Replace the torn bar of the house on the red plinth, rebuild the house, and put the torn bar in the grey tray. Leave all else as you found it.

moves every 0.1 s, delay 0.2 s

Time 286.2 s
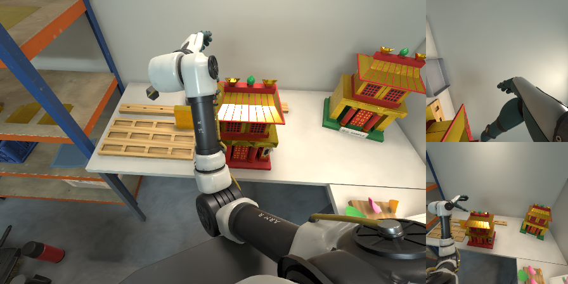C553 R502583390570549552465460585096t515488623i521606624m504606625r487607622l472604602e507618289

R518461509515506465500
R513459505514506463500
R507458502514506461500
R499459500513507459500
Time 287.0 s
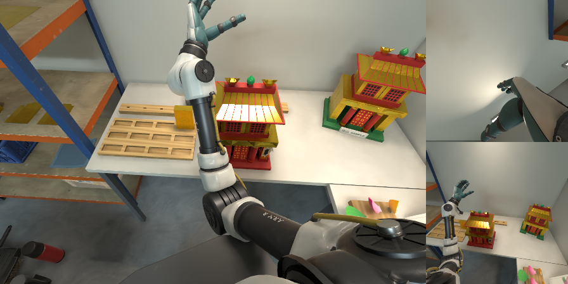C553 R507547394571440536444482581096t515488623i521606624m504606625r487607622l472604602e510619290

R464487496508507453500
R459495497508507452500
R457506499507507451500
R456516501506506451500
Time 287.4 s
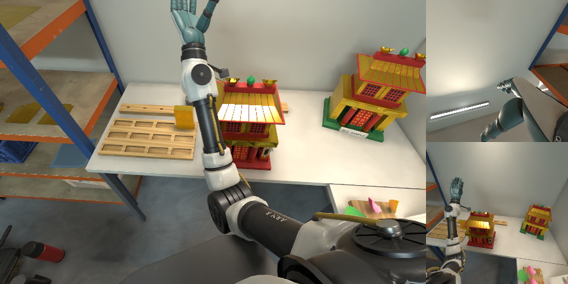C553 R494540393527406523448507585096t515488623i521606624m504606625r487607622l472604602e513620291

R457526503505506451500
R462534504504506451500
R467542506504505451500
R473547506504504451500
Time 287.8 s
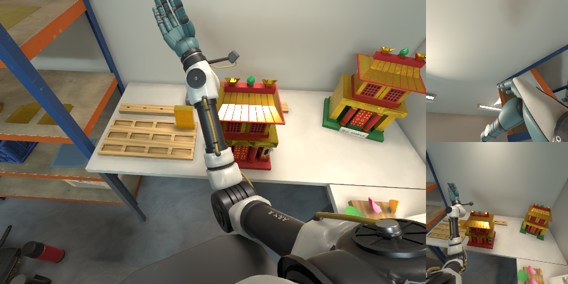C553 R473549394460410516470529591096t515488623i521606624m504606625r487607622l472604602e515620291

R480550507504504450500
R488549507504504450500
R496547507505503450500
R504541507506502451500
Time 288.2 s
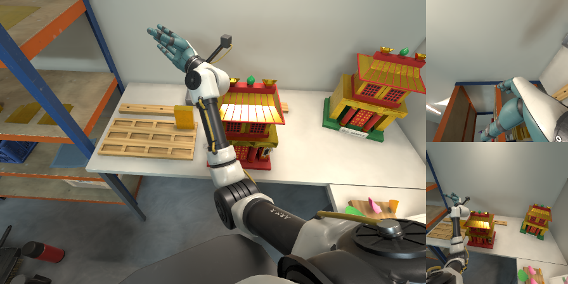C553 R461572397411457517501535594096t515488623i521606624m504606625r487607622l472604602e516620293

R511535507506500451500
R517526506506499452500
R521517505506497454500
R523509503506496457500
